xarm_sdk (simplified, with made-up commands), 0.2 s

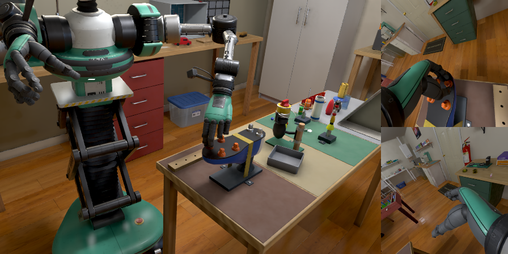R 527 -187 409, 63 56 -54, 70 -72 6, 96, tips 15 -12 123, 21 106 124, 4 106 125, -13 107 122, -28 104 102. L 516 209 170, -1 0 -100, -72 69 1, 21, tips 15 -29 124, 23 -64 125, 6 -65 125, -10 -40 65, -22 -40 58. Base. Camera 1136 -254 614, -75 47 -46, 51 86 5
right.set_servo_cartesian([526.6, -187.2, 408.7, 173.3, -57.4, 49.9])
right.set_gripper_position(850)
right.move_thumb(15.0, -12.0, 123.1)
right.move_index(21.1, 105.6, 124.2)
right.move_middle(4.0, 106.3, 125.3)
right.move_ring(-12.5, 106.7, 121.6)
right.move_little(-28.1, 104.4, 102.2)
left.set_servo_cartesian([516.1, 209.0, 170.3, 179.6, -0.5, -133.8])
left.set_gripper_position(183)
left.move_thumb(14.8, -28.8, 124.4)
left.move_index(23.4, -64.2, 125.3)
left.move_middle(6.4, -64.7, 124.8)
left.move_ring(-9.8, -40.0, 65.0)
left.move_little(-21.8, -39.9, 58.4)
base.move(0.0, 0.0, 0.0)

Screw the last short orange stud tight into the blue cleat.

right.set_servo_cartesian([526.8, -187.3, 408.8, 173.3, -57.4, 49.8])
left.set_servo_cartesian([516.5, 207.5, 170.2, 179.5, -0.5, -113.2])
left.set_gripper_position(177)
left.move_thumb(14.9, -29.1, 123.9)
left.move_index(23.4, -63.4, 124.6)
left.move_middle(6.4, -64.8, 124.8)
left.move_ring(-9.8, -40.0, 65.8)
left.move_little(-21.3, -39.4, 59.5)
base.move(0.0, 0.1, 0.0)
